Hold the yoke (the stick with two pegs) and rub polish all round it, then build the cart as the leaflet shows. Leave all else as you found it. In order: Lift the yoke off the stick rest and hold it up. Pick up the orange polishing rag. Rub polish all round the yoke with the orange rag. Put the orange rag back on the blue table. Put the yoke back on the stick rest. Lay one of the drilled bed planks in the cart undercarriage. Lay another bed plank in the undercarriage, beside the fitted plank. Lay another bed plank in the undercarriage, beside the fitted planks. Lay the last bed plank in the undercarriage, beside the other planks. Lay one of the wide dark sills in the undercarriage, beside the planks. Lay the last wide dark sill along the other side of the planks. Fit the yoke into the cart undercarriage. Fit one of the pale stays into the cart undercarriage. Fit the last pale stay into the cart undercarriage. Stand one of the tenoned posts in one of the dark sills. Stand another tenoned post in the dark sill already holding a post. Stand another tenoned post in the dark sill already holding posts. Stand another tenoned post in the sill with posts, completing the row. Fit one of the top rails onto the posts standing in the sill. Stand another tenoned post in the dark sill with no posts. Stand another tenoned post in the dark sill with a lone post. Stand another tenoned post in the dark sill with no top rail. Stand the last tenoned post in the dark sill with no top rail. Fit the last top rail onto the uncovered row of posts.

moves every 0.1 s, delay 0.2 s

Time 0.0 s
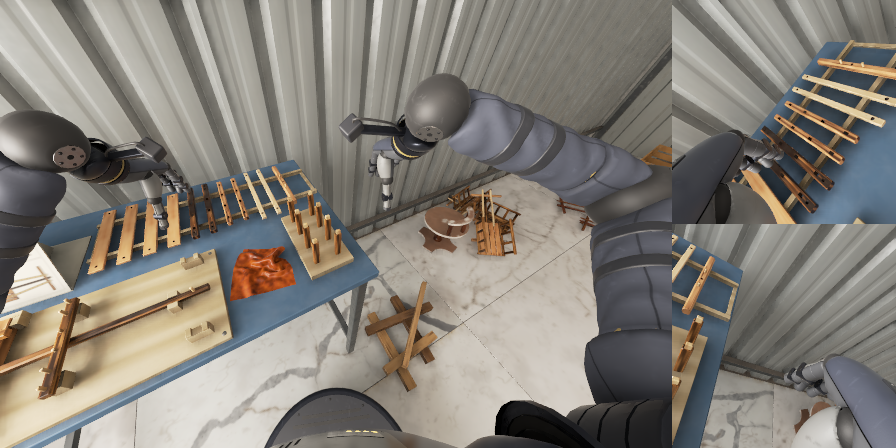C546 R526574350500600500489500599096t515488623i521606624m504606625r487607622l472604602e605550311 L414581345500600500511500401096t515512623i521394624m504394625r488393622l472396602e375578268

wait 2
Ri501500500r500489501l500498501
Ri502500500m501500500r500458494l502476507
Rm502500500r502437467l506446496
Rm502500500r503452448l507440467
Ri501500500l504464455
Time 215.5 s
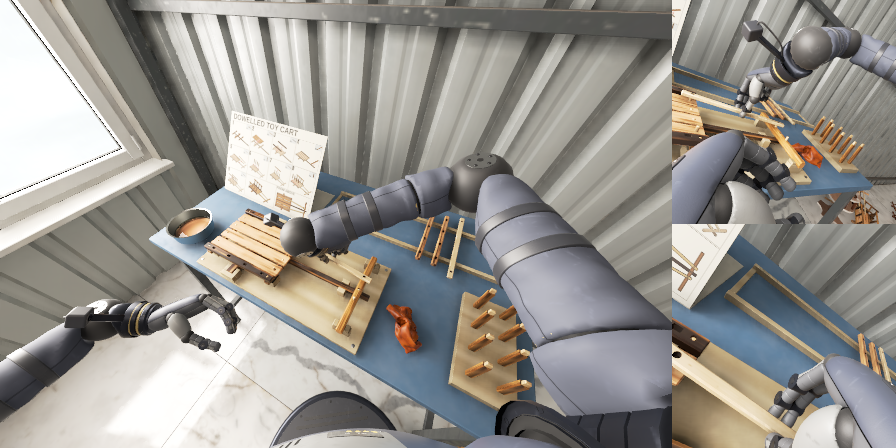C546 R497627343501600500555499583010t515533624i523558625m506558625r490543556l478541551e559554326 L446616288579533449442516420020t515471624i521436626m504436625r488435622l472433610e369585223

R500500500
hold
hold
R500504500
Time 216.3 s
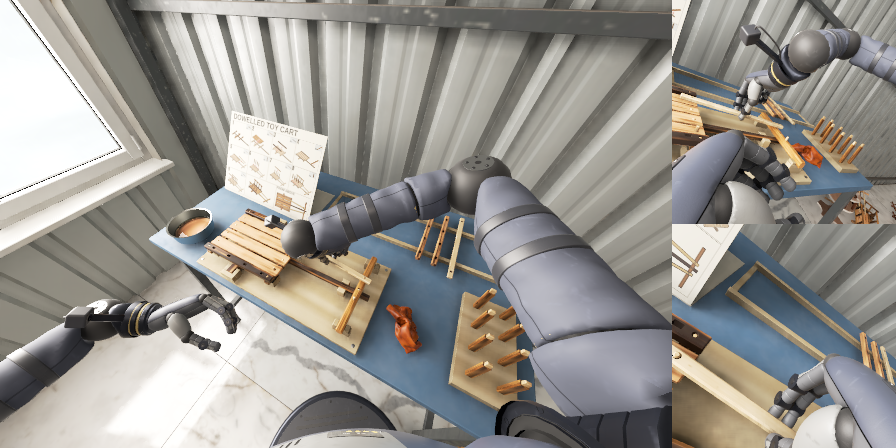C546 R497629343501600500555499583010t515533624i523558625m506558625r490543556l478541551e559555326 L446616288579533449442516420020t515471624i521436626m504436625r488435622l472433610e369585223

Rt500499500i500501500m500501500
Rt500498500i500502500m500502500
Rt500497500i500503500m500503500
Rt500496500i500504500m500504500
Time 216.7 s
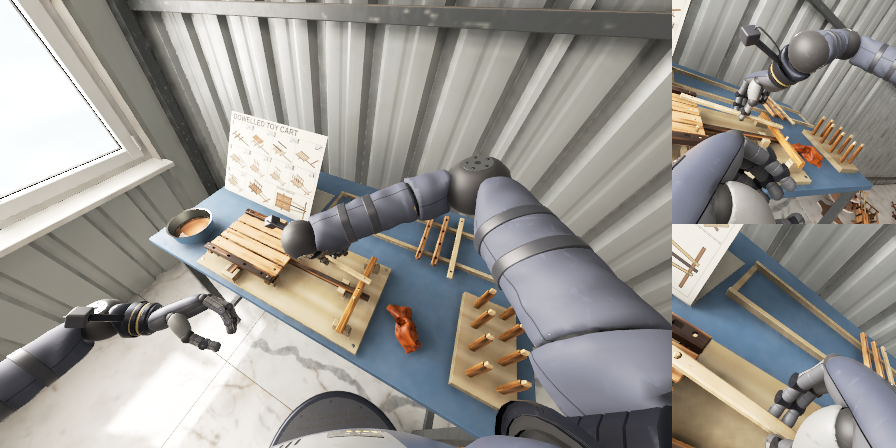C546 R497629343501600500555499583014t514531624i523560625m506560625r490543556l478541551e559555326 L446616288579533449442516420020t515471624i521436626m504436625r488435622l472433610e369585223

Rt500498500i500504500m500504500r500499501l500499501
Rm500503500r500499502l501498503
R500498500r500499505l501498505
R500490500r500499504
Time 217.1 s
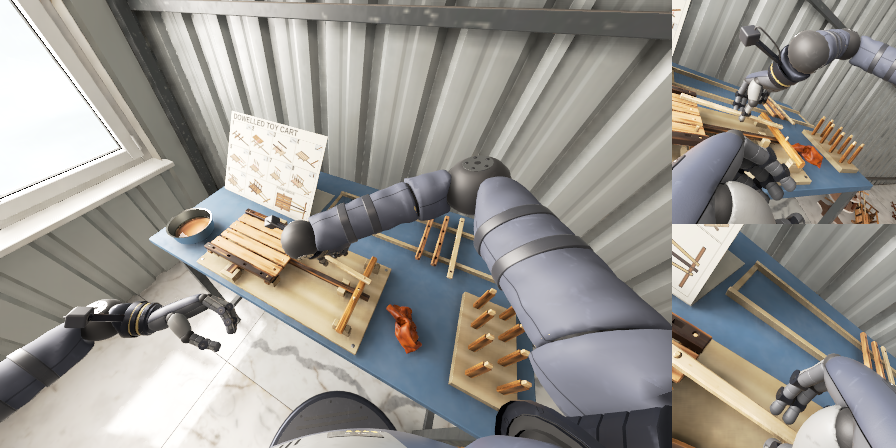C546 R497629343501600500555499583021t514529624i523564625m506564625r490542557l479540553e559555326 L446616288579533449442516420020t515471624i521436626m504436625r488435622l472433610e369585223

R502480501500499500500r500499506
R511471502500495500500r500499505l500501503
R522466504500490500500r500499504e531472496
R533470506500486500500r500500502l500500502
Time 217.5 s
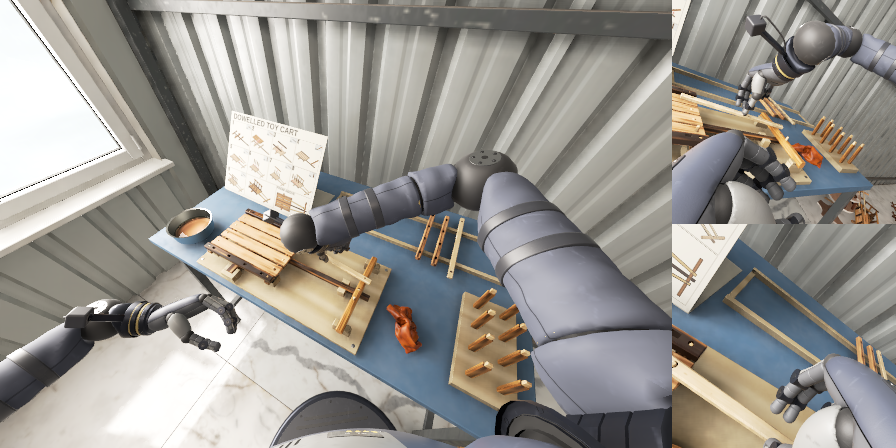C546 R501619344501600501551499586021t514529624i523564625m506565625r490540564l479540557e563551326 L446616288580533449442516420020t515471624i521436626m504436625r488435622l472433610e370585222

R541478507500483500500
R543485508500482500500l500500501
R543488508499482500500l500500501e559490476
R541490508499482500500e556492472
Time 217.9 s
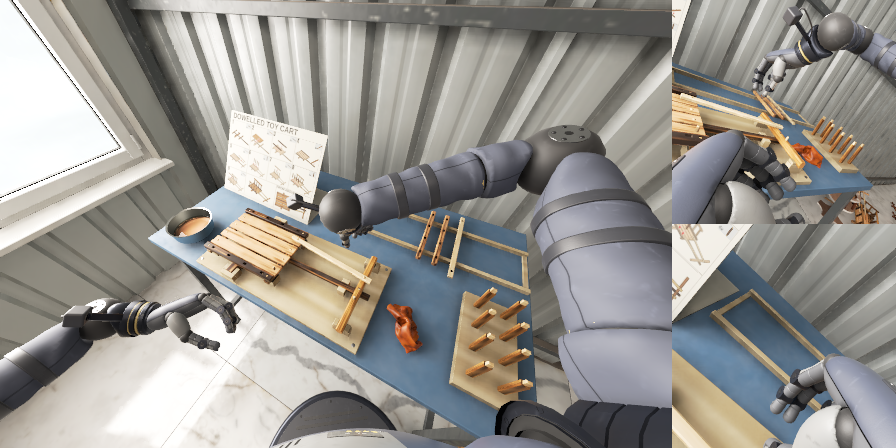C546 R515610346501600501531499595021t514529624i523564625m506565625r490540566l478539559e585541320 L446615288579533449442516420020t515471624i521436626m504436625r488435622l472433610e369584222

R540492508500482500500e554497468
R540494508500483500500e550501465
R541496507500483500500e547503461
R540496508500482500500
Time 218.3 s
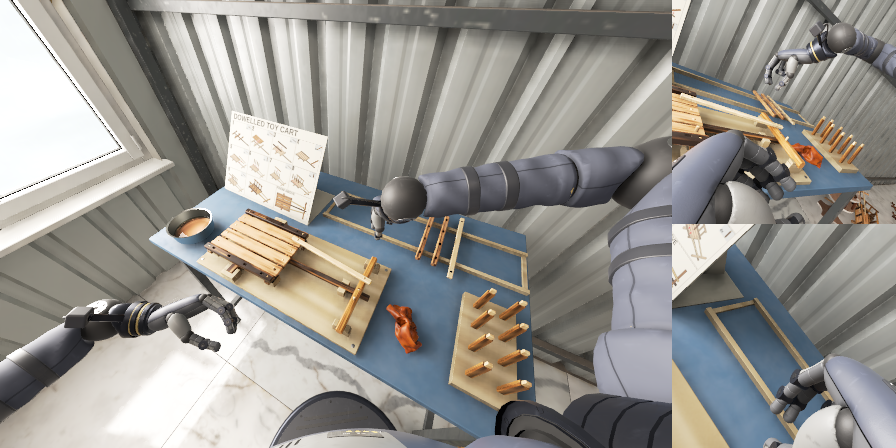C546 R533607350501600500504500600021t514529624i523564625m506565625r490540566l478539559e609540306 L446616288579533449442516420020t515471624i521436626m504436625r488435622l472433610e369585223

R540497508500482500500
R539499508500482500500
R539500507500482500500
R540501507500482500500
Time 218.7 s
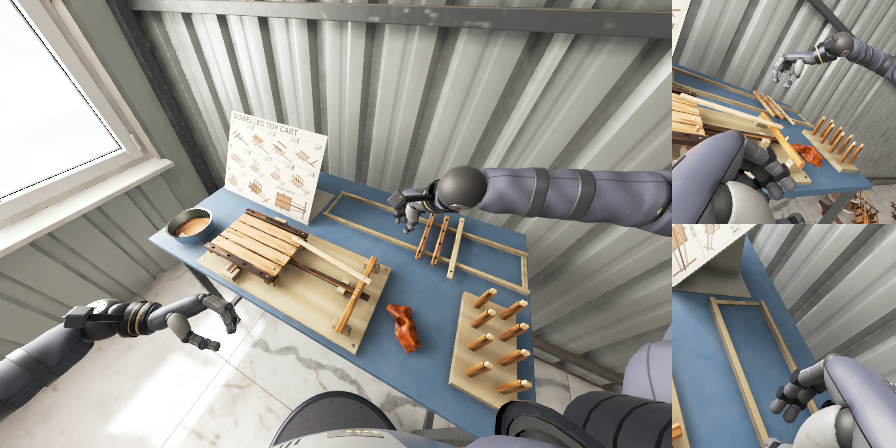C546 R553606354501600500474500596021t514529624i523564625m506565625r490540566l478539559e625543289 L446616288579533449442516420020t515471624i521436626m504436625r488435622l472433610e369585223

R540503508500482500500
R540505508500482500500
R540506508500482500500
R540509508500482499500
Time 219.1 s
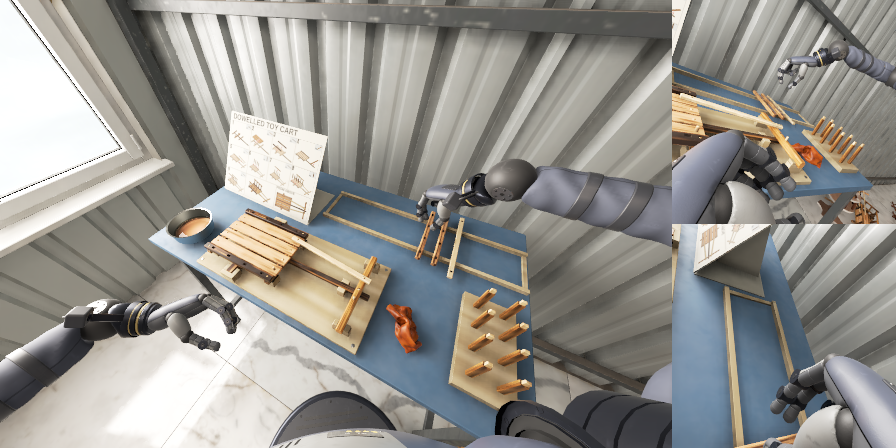C546 R570607357500600500449500586021t514529624i523564625m506565625r490540566l478539559e633547276 L446616288579533449442516420020t515471624i521436626m504436625r488435622l472433610e369585223

R539512508500482499500e502502494
R538516507500482500500
R537520507500481500500
R533529506500482500500
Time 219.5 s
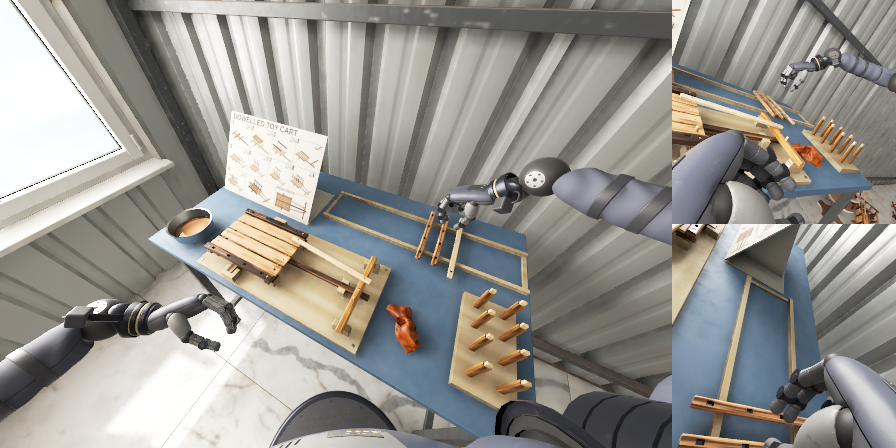C546 R585612360500600500430500572021t514529624i523564625m506565625r490540566l478539559e634549272 L446616288579533449442516420020t515471624i521436626m504436625r488435622l472433610e369585223

R526534506500483500500
R517533504500486500500t501500500
R509526502501490500500
R504515500501494499500
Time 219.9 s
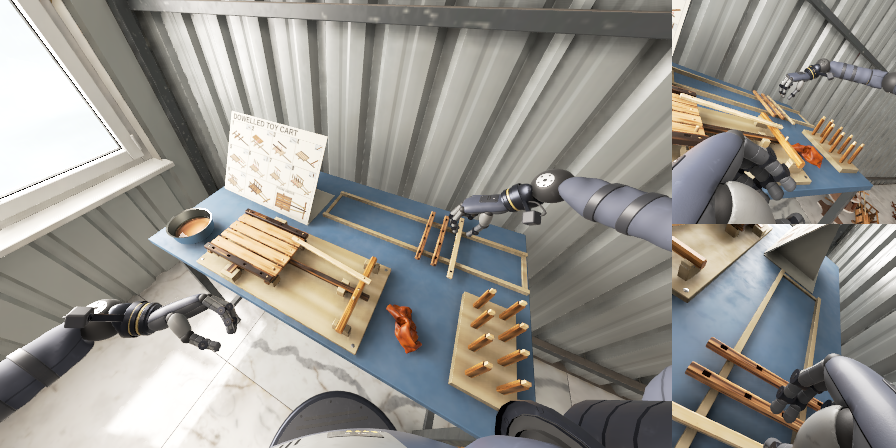C546 R597626362499600500415500553021t515529624i523564625m506565625r490540566l478539559e632553278 L446616288579533449442516420020t515471624i521436626m504436625r488435622l472433610e369585222

R501504500500498499500
R500500500
hold
R500502500
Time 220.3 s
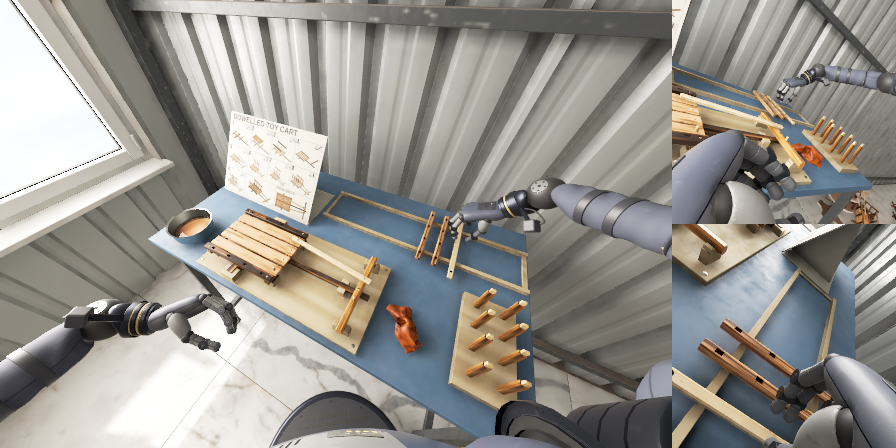C546 R598629362500600500413500548021t515529624i523564625m506565625r490540566l478539559e631554280 L446616288579533449442516420020t515471624i521436626m504436625r488435622l472433610e369585223

R500510500
R500519500
R500521500e496503508
R500517500
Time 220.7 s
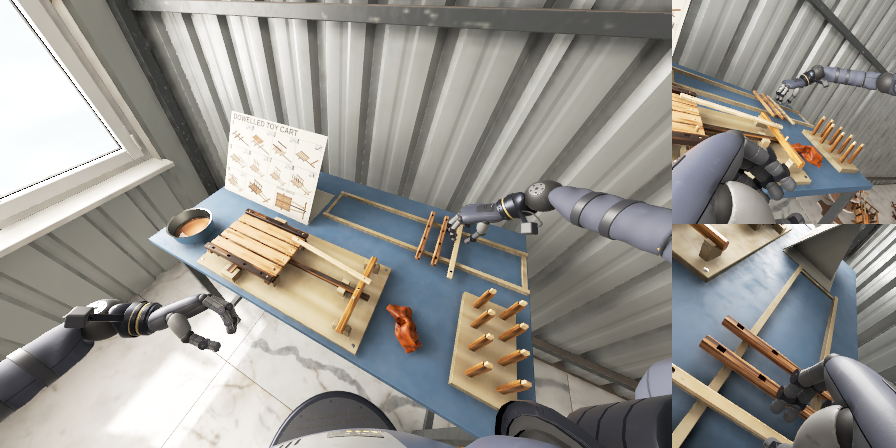C546 R598634362500600500413500549021t515529624i523564625m506565625r490540566l478539559e630556281 L446616288579533449442516420020t515471624i521436626m504436625r488435622l472433610e369585223

R499509500
R500503499
hold
Rt500504500i500497500m501496500
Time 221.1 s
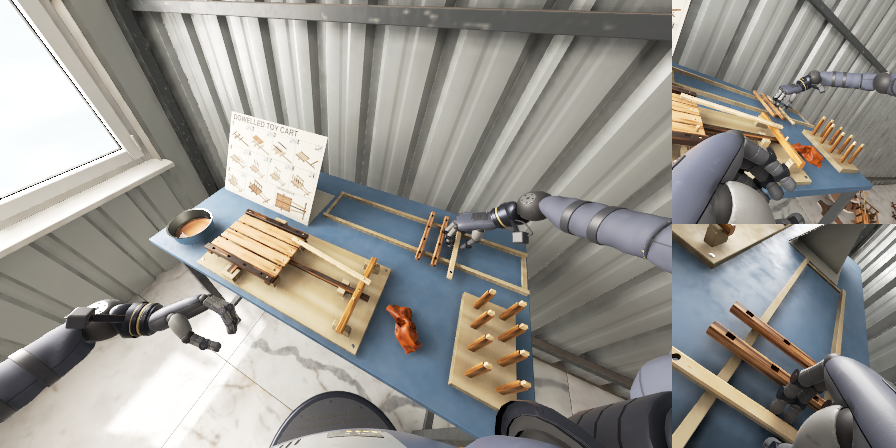C546 R598639362500600500413500549021t515529624i523564625m506565625r490540566l478539559e629557283 L446617288579533449442516420020t515471624i521436626m504436625r488435622l472433610e370585222

R500500500i500496500
Rt500504500m500495500
Rt500504500i500496500m500495500
Rt500504500i500496500m500495500
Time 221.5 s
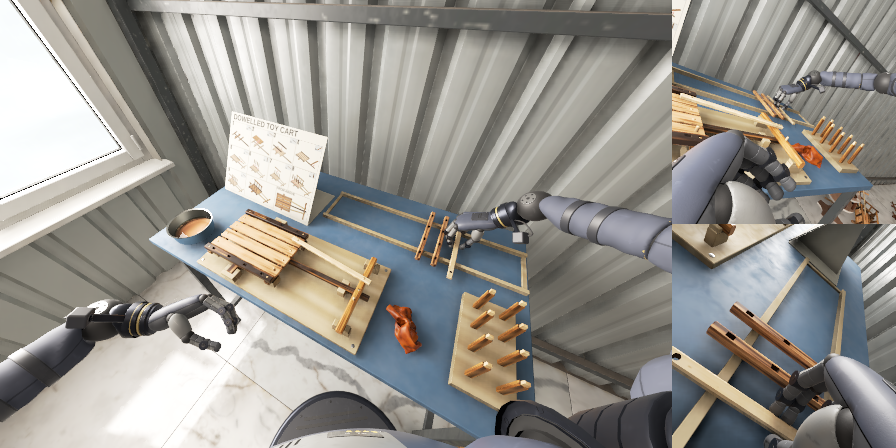C546 R598639362500600500413500549013t515532624i523561625m507561625r490540566l478539559e629557283 L446617288579533449442516420020t515471624i521436626m504436625r488435622l472433610e369585222

Rt500499500i500496500m500501500
Rt500504499i500500499m500498499
Rt500509497i499498499m499496498r500500498l501500499
Rt501514496i499497499m499494498r500500497l501500497
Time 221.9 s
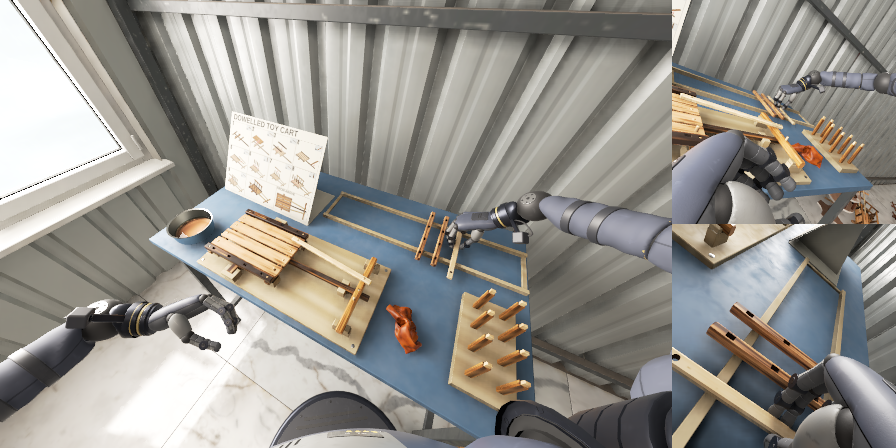C546 R598639362500600500413500549012t515533625i524559625m507559625r490540566l478539559e629557283 L446617288579533449442516420020t515471624i521436626m504436625r488435622l472433610e370585223

Ri499495498m499494497
R500498500m500493497r500500497l501500497
R500489500i499494498r500500497
R498478500500501500500r500500497l500500498
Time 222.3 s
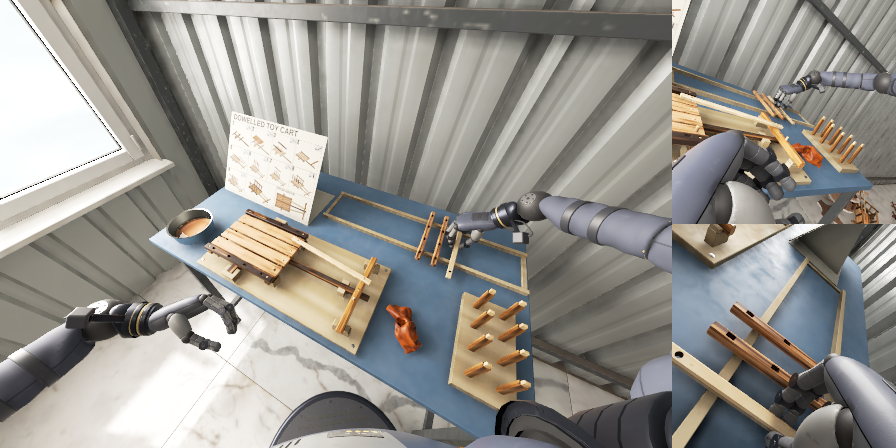C546 R598638362500600500413500548010t515534624i523559625m506559625r490540562l479539556e629557283 L446617288579533449442516420020t515471624i521436626m504436625r488435622l472433610e369585222

R491465498500506500500r500500497l500500498
R484457496500511500500
R474458494500514500500r500501497l500501498
R464464492500515500500
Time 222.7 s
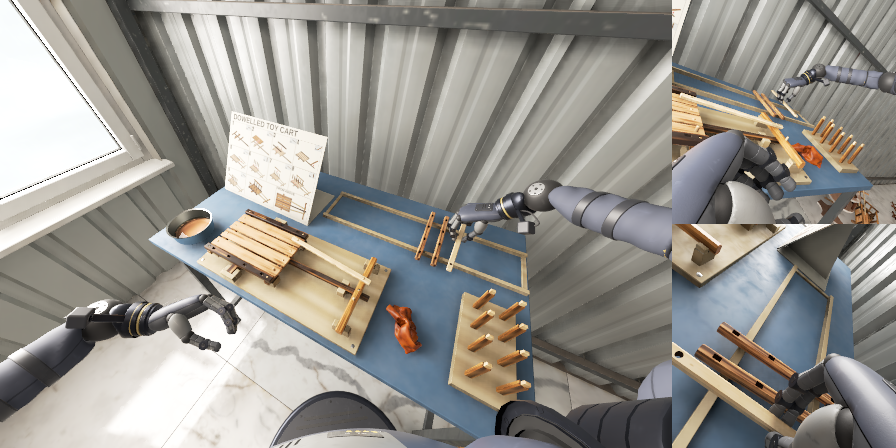C546 R594625361500600500417500556010t515534624i523559625m507558625r491540559l479540554e632553277 L446617288579533449442516420020t515471624i521436626m504436625r488435622l472433610e369585222

R457471490500516501500
R454477489500517501500r499501499l500501499e499491499
R452482488499517501500e497489506
R450486488499518501500
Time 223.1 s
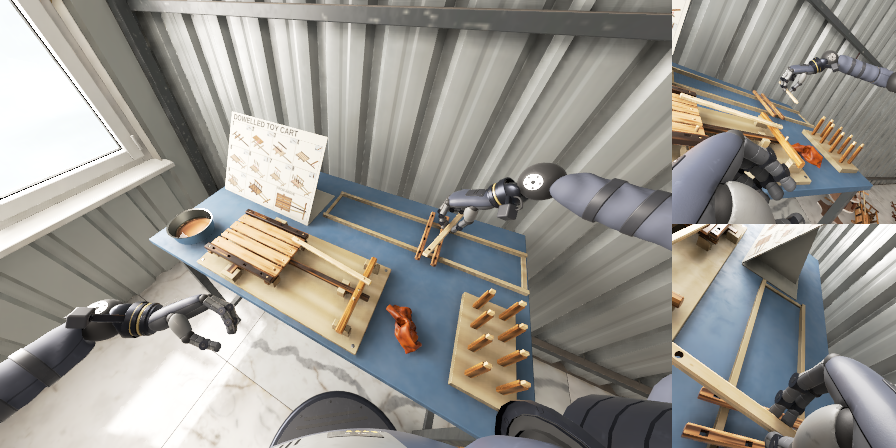C546 R577612357500600500433500574010t515534624i523559625m507558625r490541557l479541552e634549273 L446616288579533449442516420020t515471624i521436626m504436625r488435622l472433610e369585223

R449491487499518500500r500502499
R449493487500518500500
R449495487500519500500
R449498486500519501500e471487541
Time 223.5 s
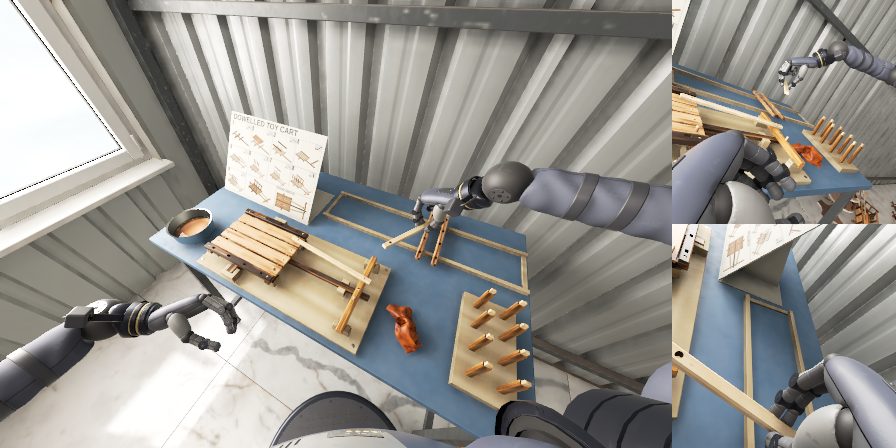C546 R555607352500600500454500589010t515534624i523559625m507558625r490543556l478541551e629544282 L446616288579533449442516420020t515471624i521436626m504436625r488435622l472433610e369585223

R449500486500519501500e463486545
R449502485500519500500e455488548
R449504484500518500500e446493548
R449506484500518500500e441496545
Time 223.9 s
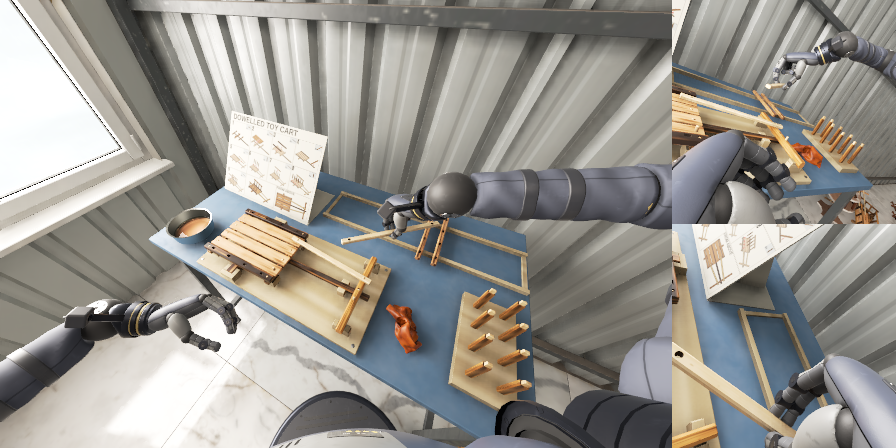C546 R532606346500600500481500598010t515534624i523559625m507558625r490543556l478541551e614538302 L446616288579533449442516420020t515471624i521436626m504436625r488435622l472433610e369585223

R451508483500518500500e435500540
R451510482500517501500e432503533
R452514480500517501500
R455517479500516500500
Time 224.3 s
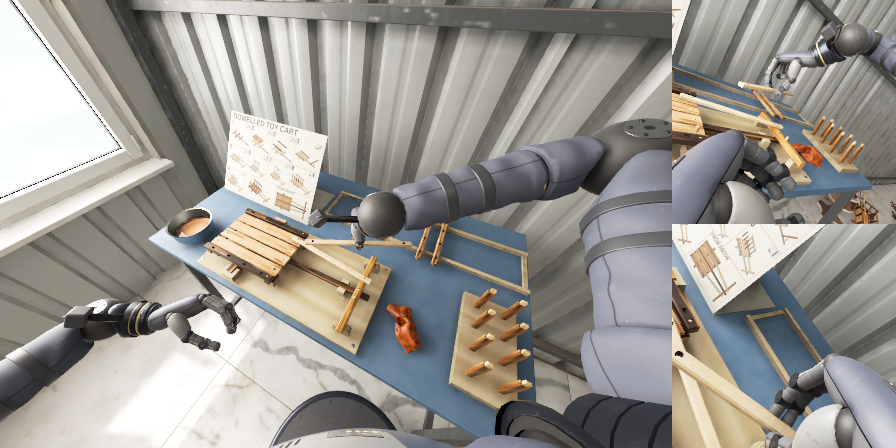C546 R508610337500600500510500599010t515534624i523559625m507558625r490543556l478541551e586538319 L446616288579533449442516420020t515471624i521436626m504436625r488435622l472433610e369585222

R458520477499515500500
R463523476499514500500e440521507
R472522479500512500500
R482519484501508500500
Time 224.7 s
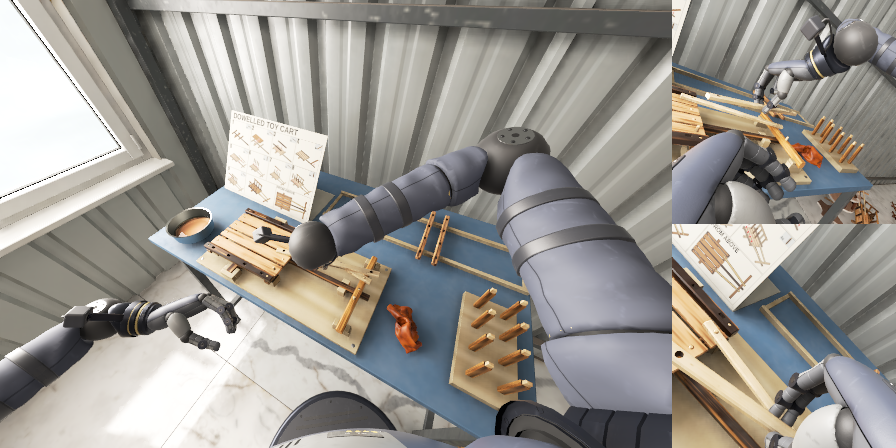C546 R492619328500600500530500595010t515534624i523559625m507558625r490543556l478541551e558546326 L446616288579533449442516420020t515471624i521436626m504436625r488435622l472433610e369585222

R492512491500504500500
hold
hold
R500499500
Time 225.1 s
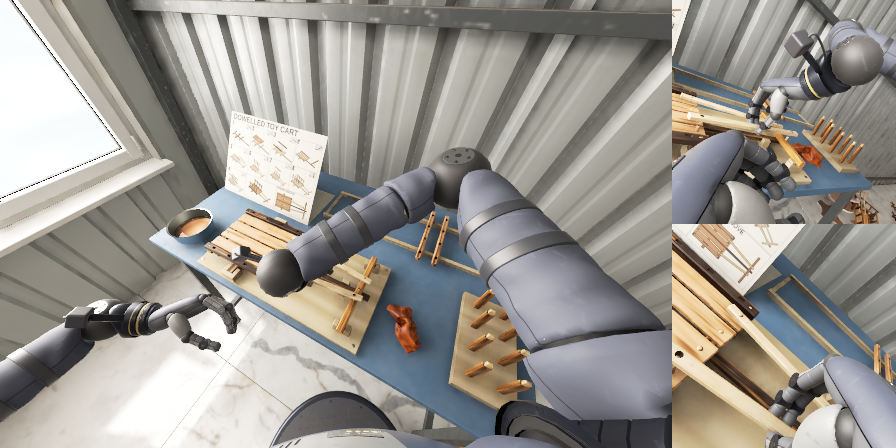C546 R487624324500600500538500593010t515534624i523559625m507558625r490543556l478541551e549552326 L446616288579533449442516420020t515471624i521436626m504436625r488435622l472433610e370585223

hold
R500502499501498500500
R500504499502496500500
R500503499
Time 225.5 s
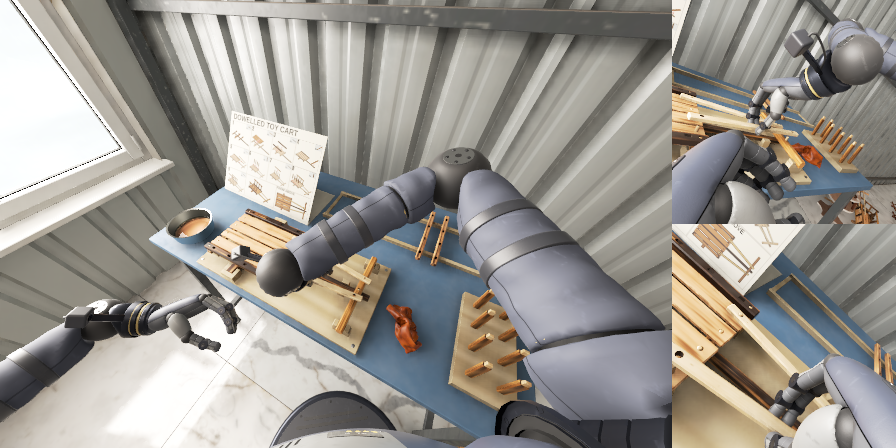C546 R487625324500600501536499593010t515534624i523559625m507558625r490543556l478541551e549552326 L446616288579533449442516420020t515471624i521436626m504436625r488435622l472433610e370585223

R500501500
R500502500
R501503500
R501503500
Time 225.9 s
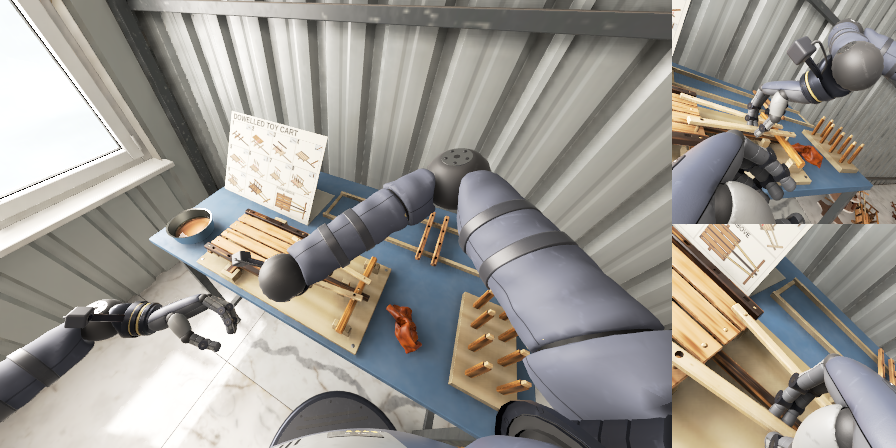C546 R487626324500600502534498594010t515534624i523559625m507558625r490543556l478541551e549552326 L446616288579533449442516420020t515471624i521436626m504436625r488435622l472433610e369585223

hold
R500501501
R499500501
R499500500
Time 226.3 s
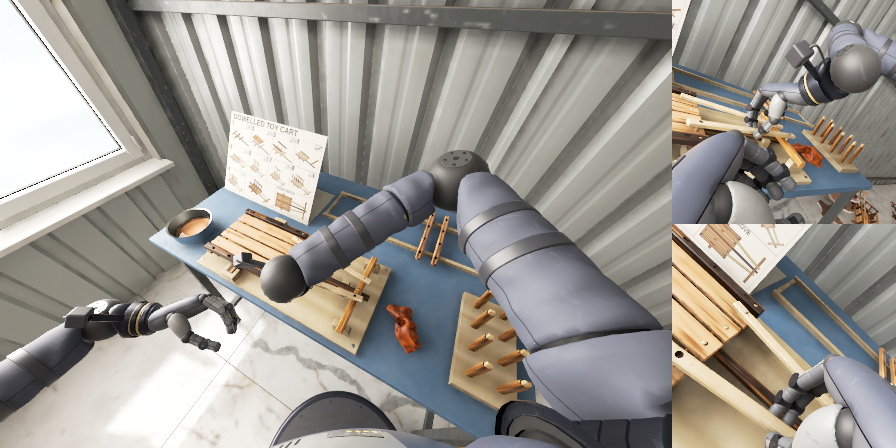C546 R487627324500600502534498594010t515534624i523559625m507558625r490543556l478541551e549553326 L446616288579533449442516420020t515471624i521436626m504436625r488435622l472433610e369585223

R499501499
R500501499
R501501499
Rt500511496
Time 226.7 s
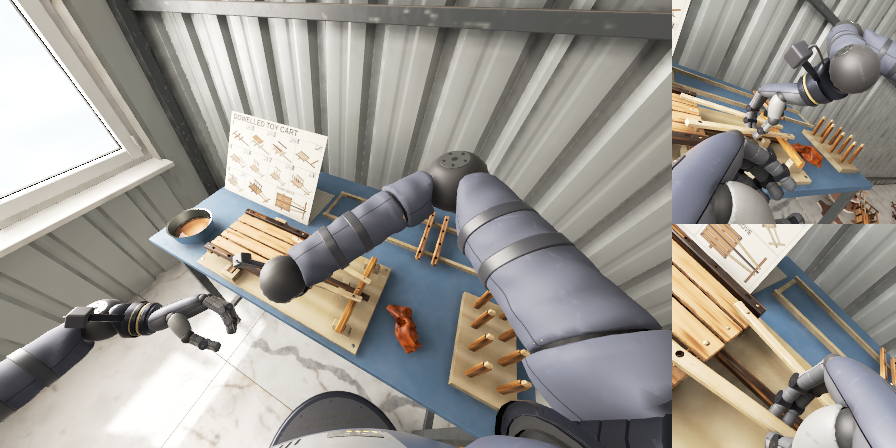C546 R487627324500600502534498594010t515534624i523559625m507558625r490543556l478541551e549553326 L446616288579533449442516420020t515471624i521436626m504436625r488435622l472433610e369585223

R501501500
hold
hold
hold
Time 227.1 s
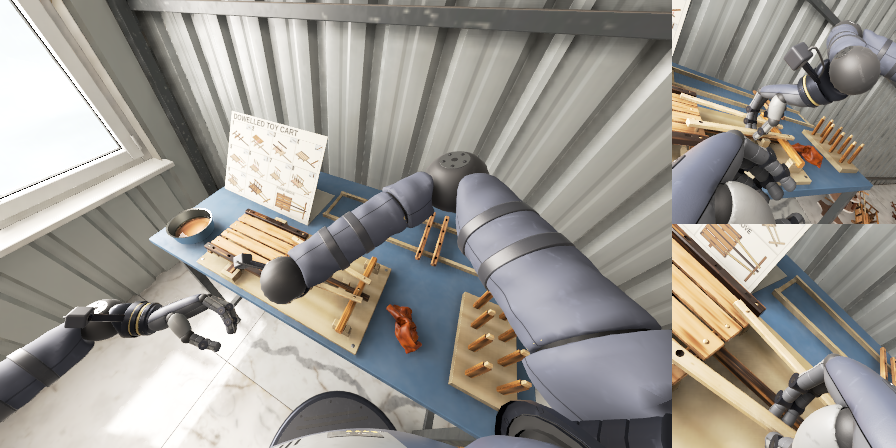C546 R487627324500600502534498594010t515534624i523559625m506558625r490543556l478541551e549553326 L446616288579533449442516420020t515471624i521436626m504436625r488435622l472433610e369585223

R500497500
R500494500
R500492500
R500493500
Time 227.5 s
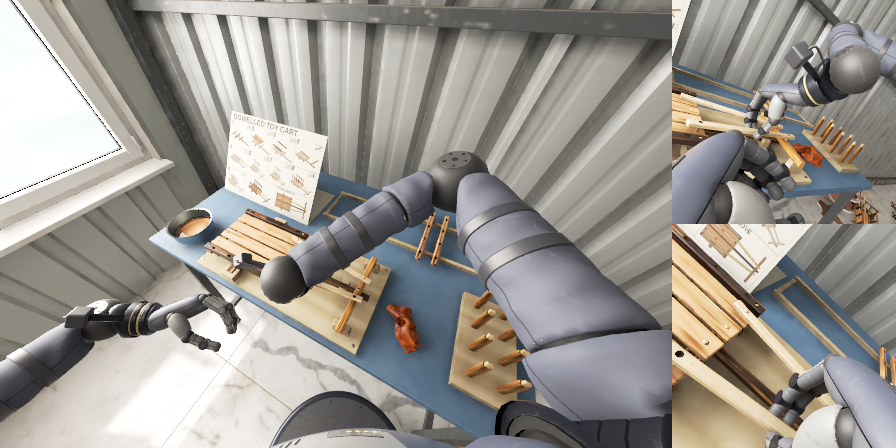C546 R487626324500600502534498594010t515534624i523559625m506558625r490543556l478541551e549553326 L446616288579533449442516420020t515471624i521436626m504436625r488435622l472433610e369585222

R500496500
hold
hold
R500502501500500499500
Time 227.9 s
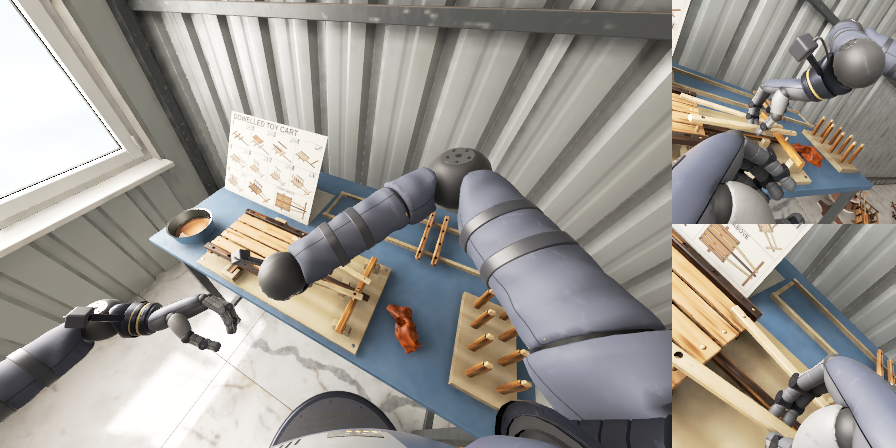C546 R487624324500600502534498594010t515534624i523559625m506558625r490543556l478541551e550552326 L446616288579533449442516420020t515471624i521436626m504436625r488435622l472433610e369585223

R501504501500501499500
hold
R500501500
R500502499
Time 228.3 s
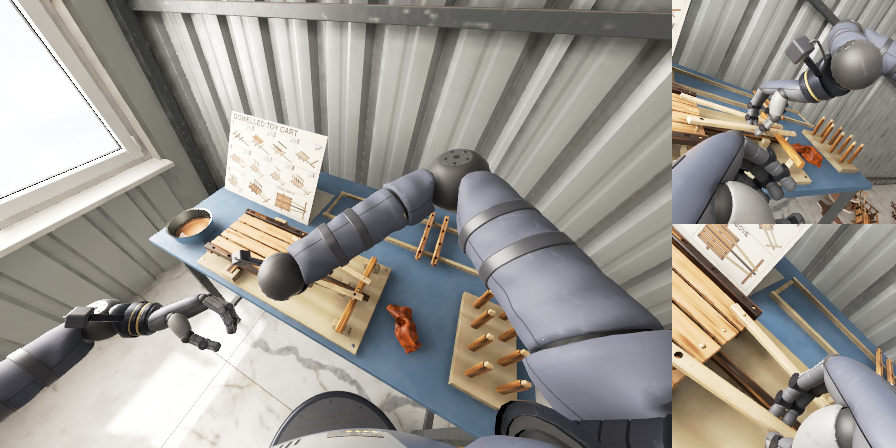C546 R487625324501600501535498594010t515534624i523559625m506558625r490543556l478541551e549552326 L446616288579533449442516420020t515471624i521436626m504436625r488435622l472433610e369585222

R500503499
R500502500
R500501501
R500501501
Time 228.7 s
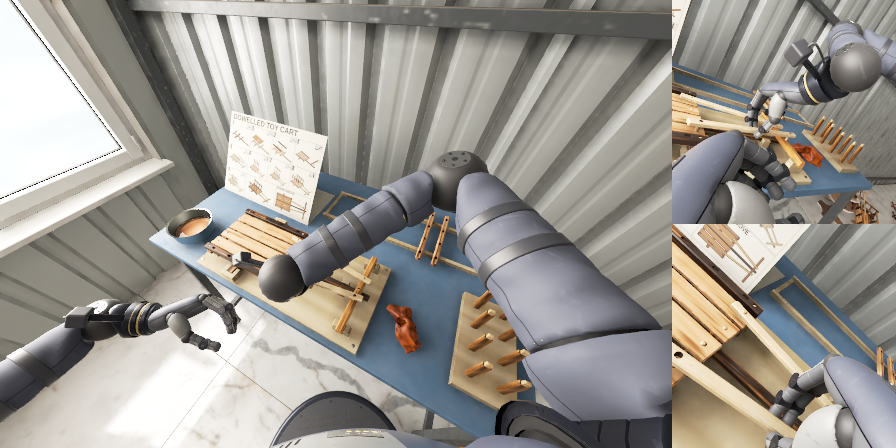C546 R487626324501600502535498594010t515534624i523559625m506558625r490543556l478541551e549553326 L446616288579533449442516420020t515471624i521436626m504436625r488435622l472433610e369585223

R500501500
hold
R500501499
R500501499
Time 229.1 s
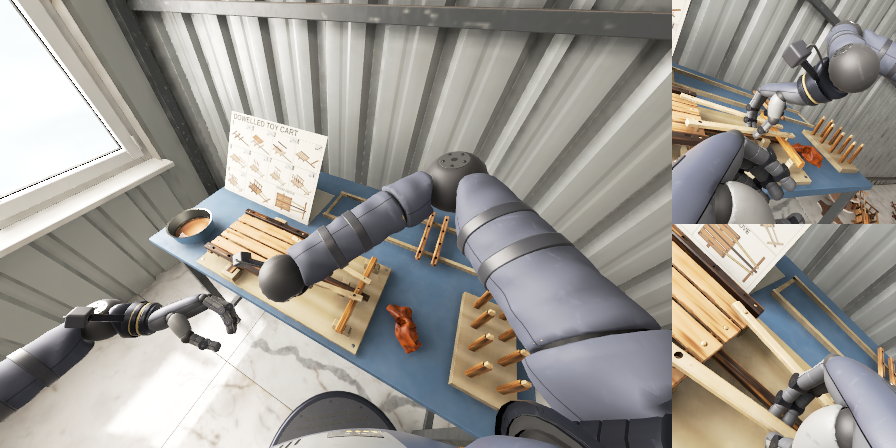C546 R487627324501600502535498594010t515534624i523559625m506558625r490543556l478541551e549553326 L446616288579533449442516420020t515471624i521436626m504436625r488435622l472433610e369585223

hold
R501501500
hold
hold
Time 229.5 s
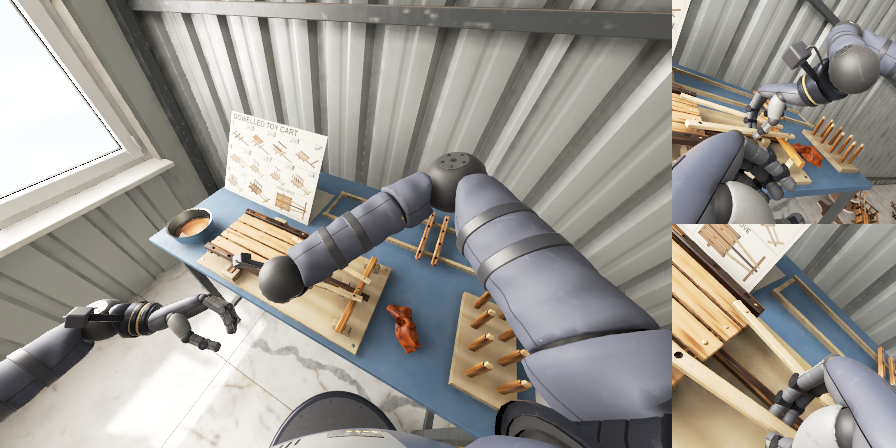C546 R487627324501600502535498594010t515534624i523559625m506558625r490543556l478541551e549553326 L446616288579533449442516420020t515471624i521436626m504436625r488435622l472433610e369585223

R500501500
hold
R500500500
hold
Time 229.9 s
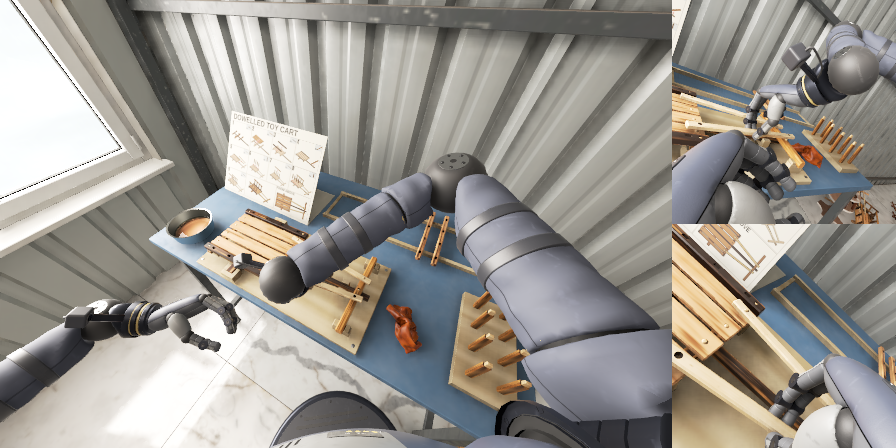C546 R487627324501600502535498594010t515534624i523559625m506558625r490543556l478541551e549554326 L446616288579533449442516420020t515471624i521436626m504436625r488435622l472433610e369585223

hold
R500503500e498498500
R500505500
R500503500
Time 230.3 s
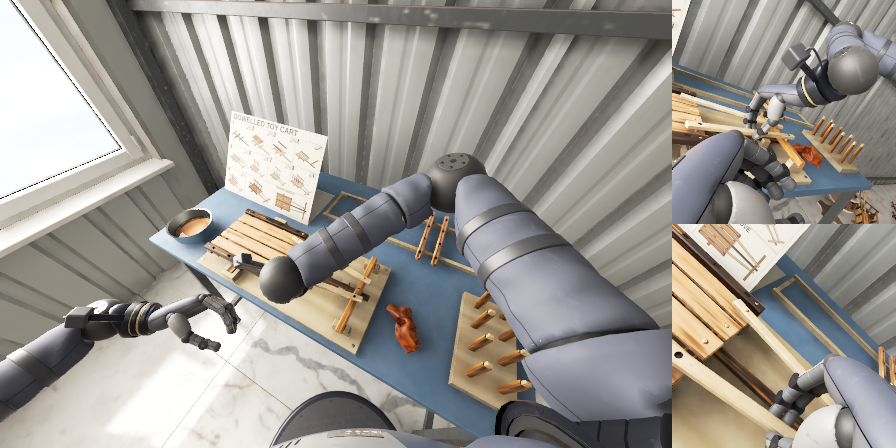C546 R487628324501600502535498594010t515534624i523559625m506558625r490543556l478541551e548553326 L446616288579533449442516420020t515471624i521436626m504436625r488435622l472433610e369585223

R500501500t500508498i500496499m499495498
Rt500503499i500499499m500498499
Rt500499500i500501500m500501500
Rt500498500i500502500m500502500
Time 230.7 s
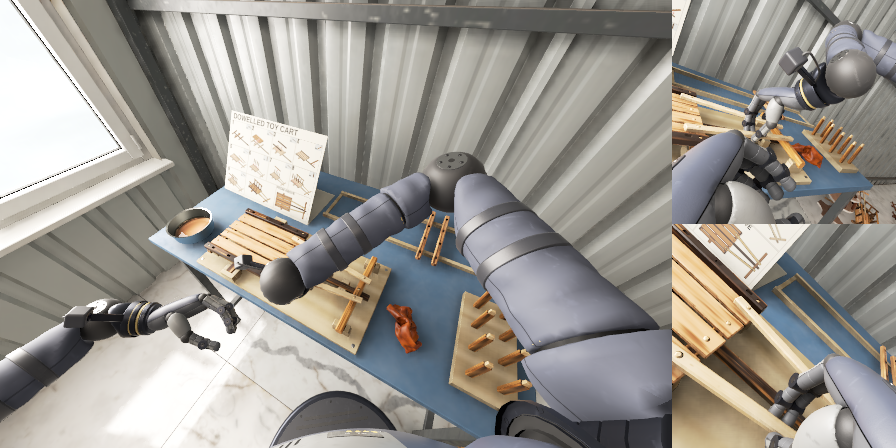C546 R487628324501600502535498594011t515533624i523559625m506559625r490543556l478541551e548553326 L446616288579533449442516420020t515471624i521436626m504436625r488435622l472433610e369585223

Rt500497500i500503500m500503500
Rt500497500i500503500m500503500
Rt500498500m500504500r500499501l500499501
Ri500502500r500499502l500499504
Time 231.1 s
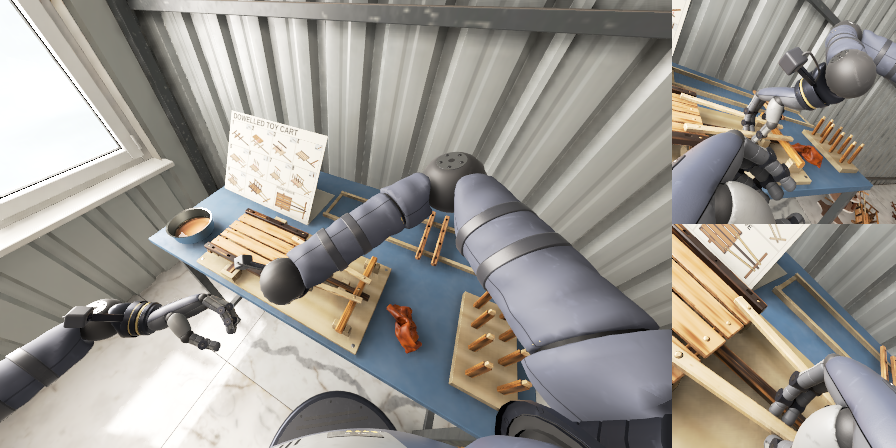C546 R487629324501600502535498594018t515530624i523563625m506562625r490543556l478541551e548553326 L446616288579533449442516420020t515471624i521436626m504436625r488435622l472433610e369585223

R500499500m500502500r500498506l500499503 L500498500
R500493500r500499504l501499506 L500489500
R500485500r500499506 L501479500e496489498
R501477500r500499505l501499504 L501477499e498493495
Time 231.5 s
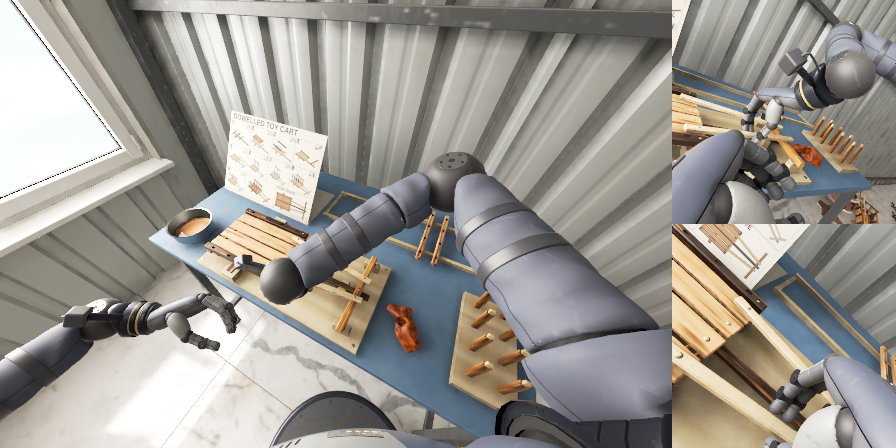C546 R487627324501600502535498594020t515529624i523564625m506565625r490541561l478540556e549553326 L446614288580533449442516420020t515471624i521436626m504436625r488435622l472433610e369583222

R501472500r500499503 L500481499e501500495
R500473500r500500502l500500501 L500489500e501502497
R500479500 Le500501499
R500488500
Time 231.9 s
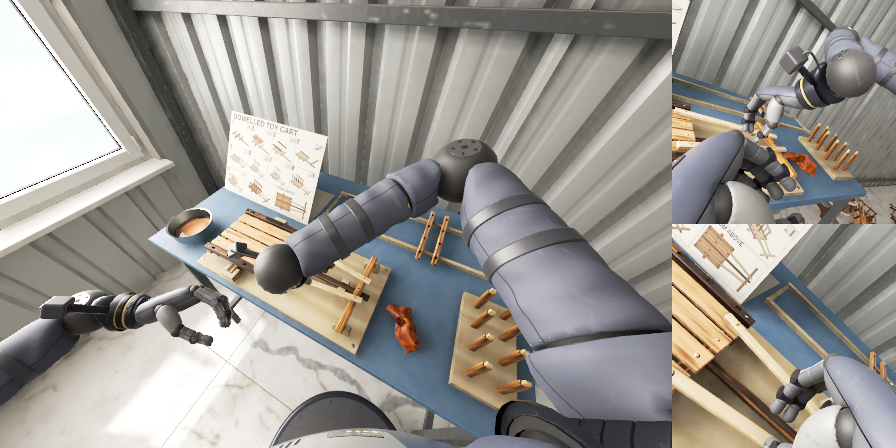C546 R487617324501600502535498594020t515529624i523564625m506565625r490540565l479539560e550547326 L446606288579533449442516420020t515471624i521436626m504436625r488435622l472433610e368582221

hold
hold
hold
B500500503
